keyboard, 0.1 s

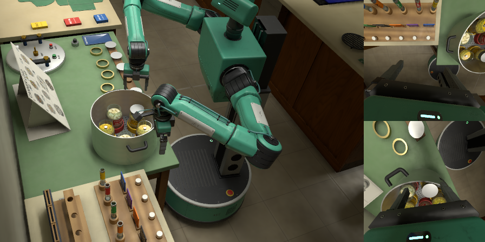R -75 1169 1340, 0 100 0, 100 0 5, 84. L 43 1047 924, 0 100 0, -21 0 98, 110. Base. Camera 1392, 9 71 70, 99 -12 0

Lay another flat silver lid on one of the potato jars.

R> a7 f6 w26 q1
